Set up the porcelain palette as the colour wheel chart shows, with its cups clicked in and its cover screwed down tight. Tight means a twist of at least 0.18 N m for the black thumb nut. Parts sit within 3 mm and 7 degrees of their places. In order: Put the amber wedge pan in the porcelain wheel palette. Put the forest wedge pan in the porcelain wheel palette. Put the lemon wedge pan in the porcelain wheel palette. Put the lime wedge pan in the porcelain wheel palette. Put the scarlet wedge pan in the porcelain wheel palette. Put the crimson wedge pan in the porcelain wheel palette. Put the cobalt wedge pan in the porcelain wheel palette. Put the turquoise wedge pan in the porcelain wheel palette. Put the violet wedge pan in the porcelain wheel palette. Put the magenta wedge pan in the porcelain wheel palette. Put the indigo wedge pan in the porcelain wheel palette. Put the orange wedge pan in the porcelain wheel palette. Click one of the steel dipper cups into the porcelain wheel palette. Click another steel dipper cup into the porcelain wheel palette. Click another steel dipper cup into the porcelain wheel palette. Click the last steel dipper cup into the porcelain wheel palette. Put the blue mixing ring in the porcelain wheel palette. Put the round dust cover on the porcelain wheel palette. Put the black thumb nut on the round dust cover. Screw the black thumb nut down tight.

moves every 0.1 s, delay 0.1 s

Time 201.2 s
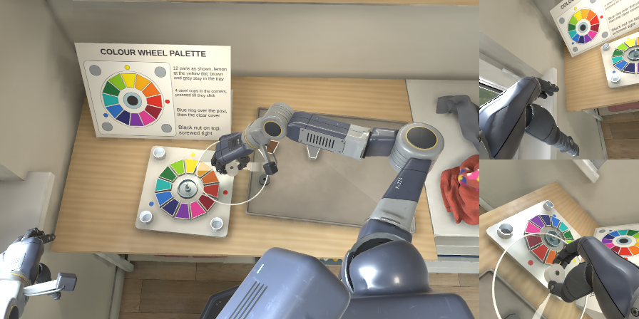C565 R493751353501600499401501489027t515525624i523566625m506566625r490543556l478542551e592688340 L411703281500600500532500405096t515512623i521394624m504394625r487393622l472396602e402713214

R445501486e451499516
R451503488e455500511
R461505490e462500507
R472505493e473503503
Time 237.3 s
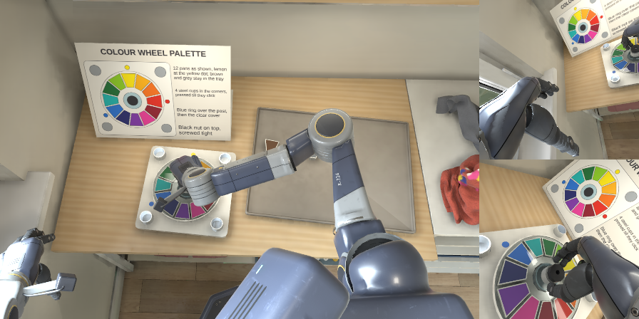C565 R467759346502600500432501573037t515521625i524573626m506573625r490540566l478539559e559686346 L411703281500600500532500405096t515512623i521394624m504394625r487393622l472396602e402713214

R501498501500462501500e519477502
R500498501499469501500
R500499501499471501500
R501499502500472501500
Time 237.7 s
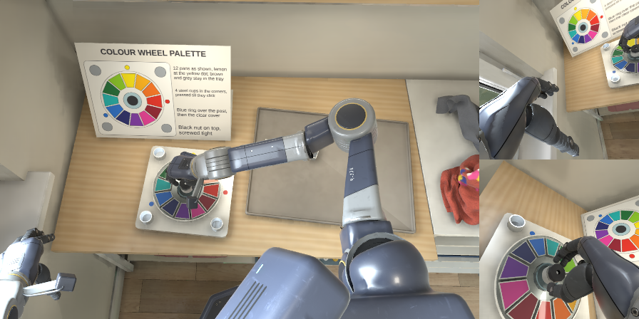C565 R467759347501600500404501529037t515521625i524573626m506573625r490540566l478539559e565679347 L411703281500600500532500405096t515512623i521394624m504394625r487393622l472396602e402713214

R501498501500473501500
R500498500500473501500
R500499500500471500500e503541496
R500499499500465500500e496553492
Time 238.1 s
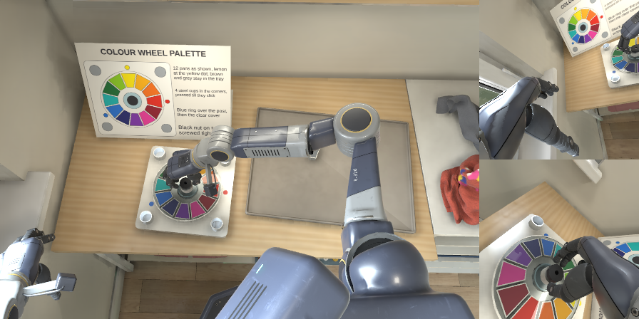C565 R467758347501600500400501494037t515521625i524573626m506573625r490540566l478539559e567684346 L411703281500600500532500405096t515512623i521394624m504394625r487393622l472396602e402713214

R501500499500460500500e483548490
R502500500500462501500
R502500499500468500500t500502500i499498500m500499500
R501499499500479500500t500506500i499494500m500491500
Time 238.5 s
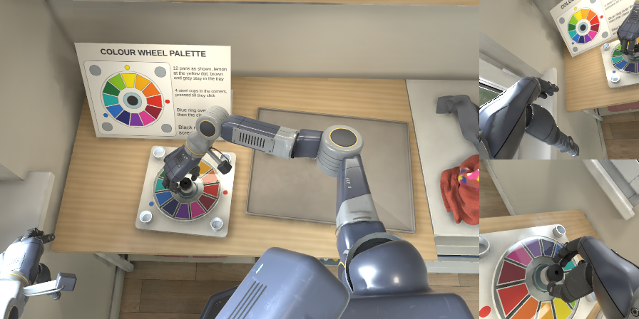C565 R467758347500600500418500443037t515521625i524573626m506573625r490540566l478539559e561701343 L411703281500600500532500405096t515512623i521394624m504394625r487393622l472396602e402713214

Rt500506500i500494500m500490500
Rt500506500i500494500m500495500
R502500500501500500500t500501500i500494500m500500499
Rt501513496i499494498m500494497r500500499l501500499
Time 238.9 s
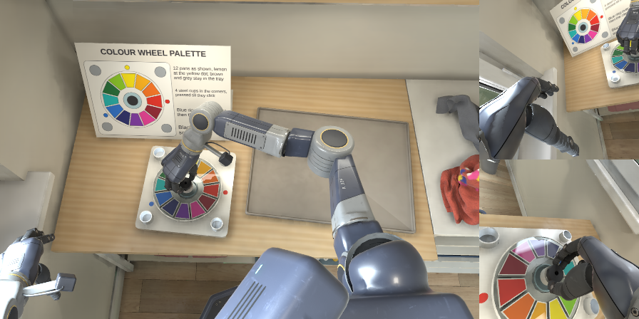C565 R467758347500600500426500433028t515525625i524568626m506567626r490540566l478539559e556701343 L411703281500600500533500405096t515512623i521394624m504394625r487393622l472396602e402713214

R501500500t502523492i499490496m500488495r500500497l501500497
Rt503527491i498488496m499486495
Rt502520494i498490497m499488496r500500497
R501499500500505500500r500500497l501501497
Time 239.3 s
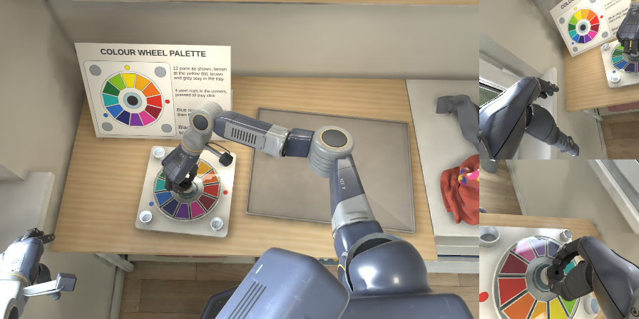C565 R467758347500600500426500433025t515527624i524567625m506567625r490540563l479539557e556701343 L411703281500600500532500405096t515512623i521394624m504394625r487393622l472396602e401713214

R501499500500513500500m500489496
R501499500500524500500t501520494r500500497
R501499500500535500500r500501497l500500498e529497501
R502499500501540500500l500500498
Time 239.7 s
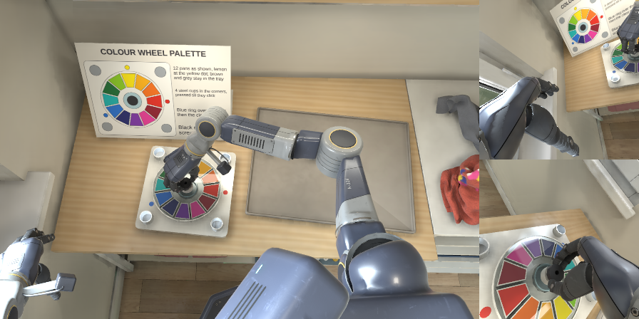C565 R467758347501600500408501462025t516526624i524567625m506567625r490540559l479540554e565702343 L411703281500600500532500405096t515512623i521394624m504394625r487393622l472396602e402713214

R502499499500539500500t501522493m500489496r500501498l500500498
R501500499500536501500t501524492i499488496m500487495r500501498l500501498
R501500499500534500500t502527491i499487496m500486495e505495501
R502500499500535500500t502528490i498487496r499501499
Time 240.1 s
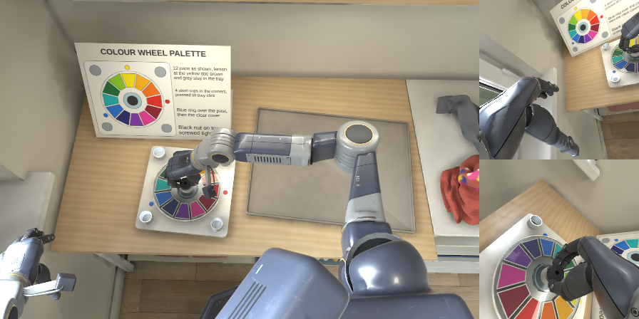C565 R467758347501600500401501515025t515527624i524566625m507567625r490541557l479541551e570698344 L411703281500600500532500405096t515512623i521394624m504394625r487393622l472396602e402713214

R501500499500537500500m499485494r499501499l500501500
R501500499500538500500
R501500499500543500500e475512497
R501500499500551500500
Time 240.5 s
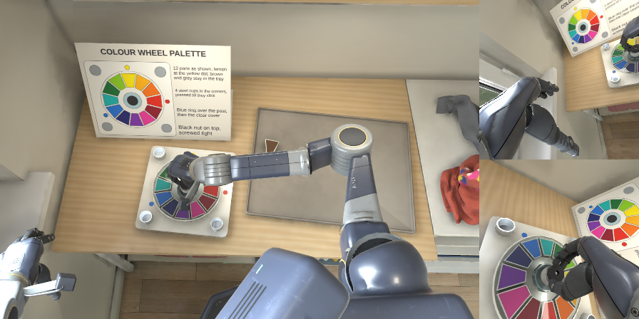C565 R467759347500600500420500560025t515527624i524566625m506567625r490542556l478542551e568700343 L411703281500600500532500405096t515512623i521394624m504394625r487393622l472396602e402713214

R501500499500556500500e452512493
R500500500500557499500
R500500500500557499500e444508484
R501500499500557499500
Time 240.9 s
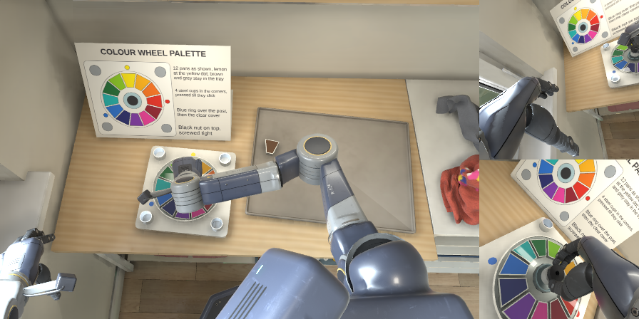C565 R467758347499600500500500600025t514527624i523566625m506566625r490542556l478542551e544707338 L411703281500600500533500405096t515512623i521394624m504394625r487393622l472396602e401713214

R501500499500550499500
R501500499500540499500e465501483
R501500499500534500500
R501500499499532500500
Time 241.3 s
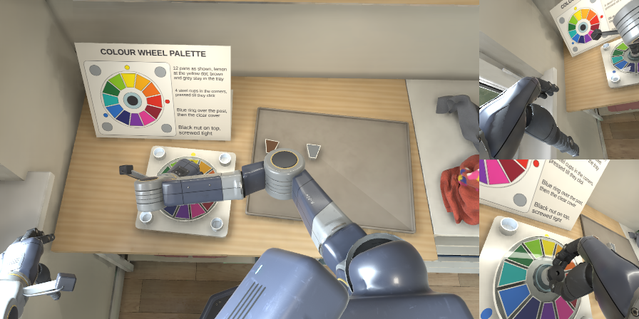C565 R467759347499600501560500580025t513527624i523566625m506567625r490542556l478542551e528708331 L411703281500600500533500405096t515512623i521394624m504394625r487393622l472396602e401713214

R501500498499531500500e476490489
R501500498499531500500t508528490r500501499e477480493
R501500498499531500500e478478493
R501500498499531500500e478481490
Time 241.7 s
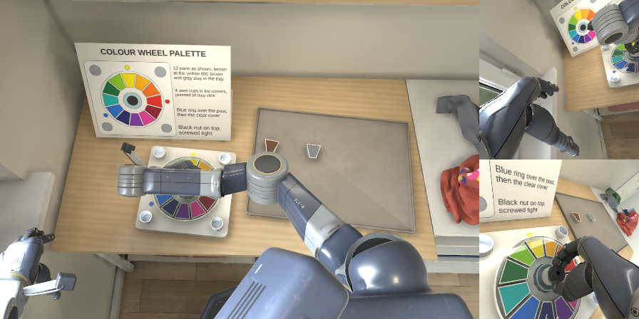C565 R467759347500600500587500550024t508528623i524566625m506567625r490543556l478542551e521704328 L411703281500600500532500405096t515512623i521394624m504394625r487393622l472396602e401713214

R501499499500531500500t513527491i497487496e479485487
R501499499500530500500
R501499499500521500500t516526491m499484494e486492488
R501499499500509501500
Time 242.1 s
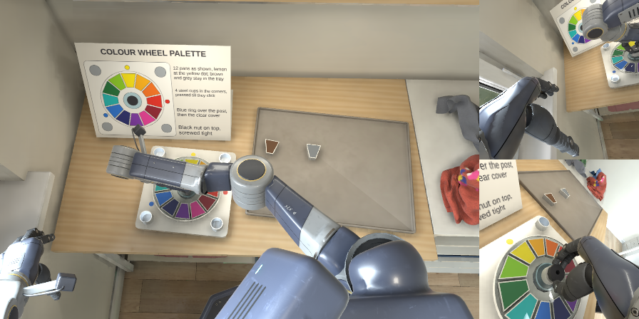C565 R467759347500600500600500507022t507529623i524566625m506567625r490543556l478542551e511697322 L411703281500600500533500405096t515512623i521394624m504394625r487393622l472396602e401713214

R501499499500503501500t517526491i497486496
hold
Rt516526491i497487496m499485494
Rt509512497i499493498m500493497
R501500500t499500500i500500499m501500500
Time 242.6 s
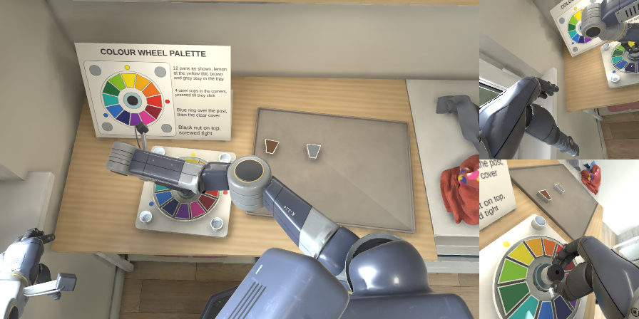C565 R467759347500600500600500504023t507528623i525566625m506567625r490543556l478542551e511696322 L411703281500600500532500405096t515512623i521394624m504394625r487393622l472396602e402713214

Rt500498500i500502500m500502500
Rt500497500i499503500m500503500
R501498499500499500500t501496500i500503500m500503500
R501495499t503491500i500508500m500508500r500498502l500499502e500494501
R502490500500495500500t505492501i500509500r500499504l501498503e504486507
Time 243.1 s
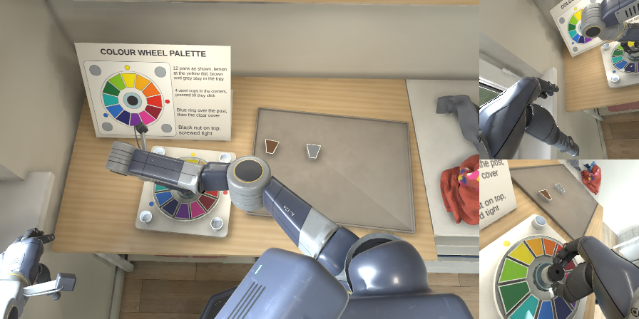C565 R466758347500600500600500505031t507525623i524570625m506571625r490543556l478542551e511696322 L411703281500600500533500405096t515512623i521394624m504394625r487393622l472396602e402713214

R502485500500489500500t506498501i499502500m500501500r500497505l501498506e506486510
R504482497500483500500t505493501i499506500m500505500r500499506l500500504e514484515
R507479494500476500500t503490500i500508500m500508499r500500504l500500502e518483519
R512476491500471500500t502490500m500509500r500500504l500500502e524479522
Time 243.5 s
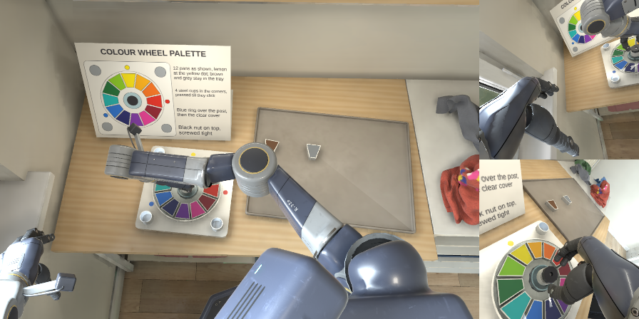C565 R468751346500600500595500530050t514515624i524580625m506579625r490540563l478540557e517688330 L411703281500600500532500405096t515512623i521394624m504394625r487393622l472396602e401713214

R517473487500468500500r500500502e528467523
R522471483500467500500i500501500r500500502e531453520
R526469480499467500500l500500501e531445514
R526470480499469499500r500500501e528445506
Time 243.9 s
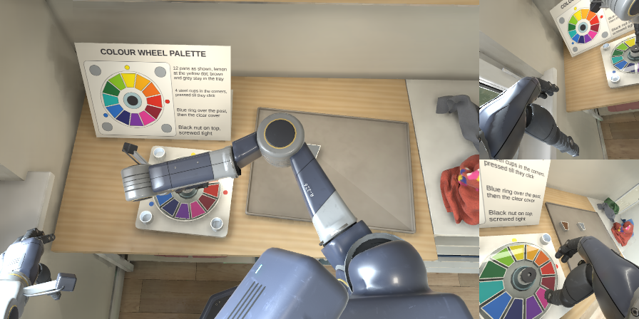C565 R476738340499600500570501572060t515509624i524584625m506584625r490540565l478540558e530670338 L411703281500600500532500405096t515512623i521394624m504394625r487393622l472396602e401713214

R524474482499473499500e526459503
R518480486500480499500l501500501e521475502
R512486490500486500500e516486502
R506492494500492500500e508493501
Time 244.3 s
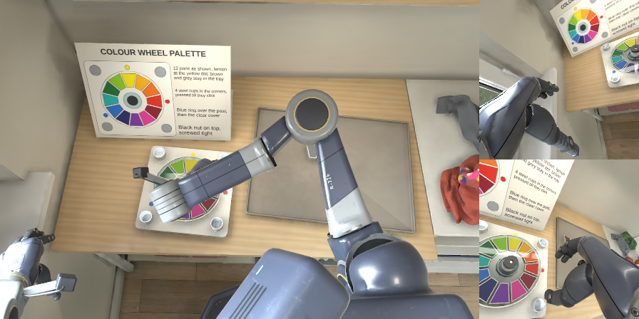C565 R484730334500600500544500590061t515509624i524584625m506584626r490540566l479540559e540657339 L411703281500600500532500405096t515512623i521394624m504394625r487393622l472396602e401713214

hold
hold
hold
hold
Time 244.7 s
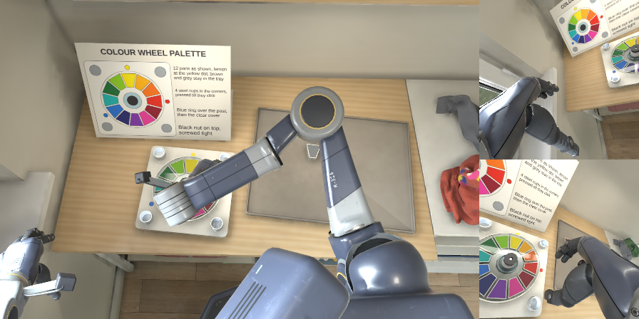C565 R484729333500600500541500591061t515509624i524584625m506584626r490540566l479540560e540656339 L411703281500600500532500405096t515512623i521394624m504394625r487393622l472396602e402713214

hold
hold
hold
hold
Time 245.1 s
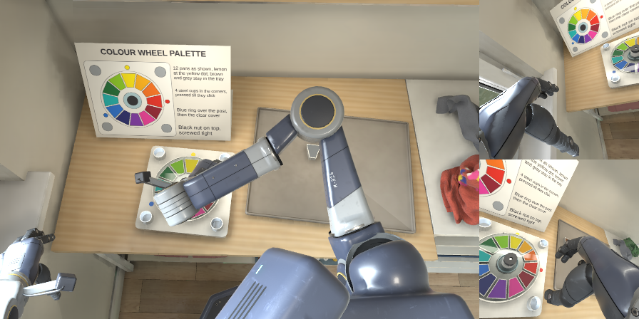C565 R484729333500600500541500591061t515509624i524584625m506584626r490540566l479540560e540656339 L411703281500600500532500405096t515512623i521394624m504394625r487393622l472396602e402713214

hold
hold
hold
hold
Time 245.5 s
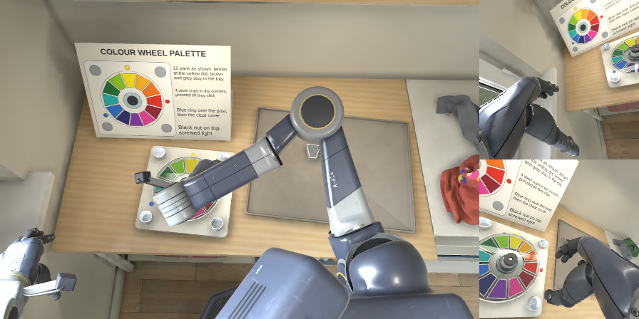C565 R484729333500600500541500591061t515509624i524584625m506584626r490540566l479540560e540656339 L411703281500600500532500405096t515512623i521394624m504394625r487393622l472396602e402713214

done
